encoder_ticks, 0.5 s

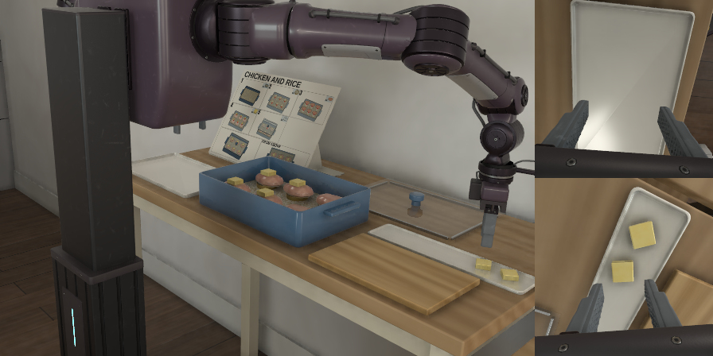R joints 93 64 -119 72 -65 9 -18, 485 -493 73, 0 0 -100, -88 -47 0, 44. L joints 117 78 -128 120 -77 -1 -141, 374 350 153, 0 0 -100, -100 1 0, 76. Torso joints 855. Base. Camera -621 -1003 560, 66 68 -31, 73 -69 2
3105,2777,696,2870,1309,2150,1839,44,3382,2937,590,3412,1169,2037,447,76,855,0,0,2048

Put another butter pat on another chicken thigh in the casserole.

3083,2768,697,2851,1328,2153,1851,44,3382,2937,590,3412,1169,2037,447,76,855,0,0,2048
